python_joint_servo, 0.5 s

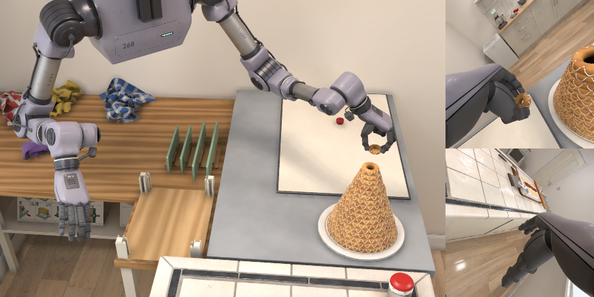R joints -20 22 135 -1 -79 9, 360 -379 252, 0 -29 -96, 100 0 0, 96, tips 15 -12 123, 26 105 124, 5 106 125, -16 106 122, -40 102 103. L joints 13 26 90 -1 -78 48, 521 513 222, 0 1 -100, -67 -74 0, 31, tips 15 -22 124, 22 -68 125, 5 -68 125, -12 -42 56, -28 -39 51. Torso joints 717. Base. Camera 1483 -599 1253, -70 41 -59, 53 85 -3
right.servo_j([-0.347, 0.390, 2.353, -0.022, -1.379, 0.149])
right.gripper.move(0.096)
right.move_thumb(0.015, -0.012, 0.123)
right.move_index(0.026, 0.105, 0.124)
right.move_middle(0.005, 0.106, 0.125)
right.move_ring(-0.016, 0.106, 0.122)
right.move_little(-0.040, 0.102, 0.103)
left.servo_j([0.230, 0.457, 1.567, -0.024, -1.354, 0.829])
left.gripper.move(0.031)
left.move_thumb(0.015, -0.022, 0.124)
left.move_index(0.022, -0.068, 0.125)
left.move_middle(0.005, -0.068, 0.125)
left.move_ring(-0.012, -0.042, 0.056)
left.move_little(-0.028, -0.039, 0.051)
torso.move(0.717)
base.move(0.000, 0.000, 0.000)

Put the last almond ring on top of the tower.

right.servo_j([-0.348, 0.391, 2.354, -0.020, -1.379, 0.151])
left.servo_j([0.481, 0.215, 1.501, -0.277, -1.532, 0.773])
left.gripper.move(0.016)
left.move_thumb(0.016, -0.034, 0.122)
left.move_index(0.021, -0.062, 0.124)
left.move_middle(0.005, -0.061, 0.123)
left.move_ring(-0.012, -0.042, 0.057)
left.move_little(-0.027, -0.039, 0.052)
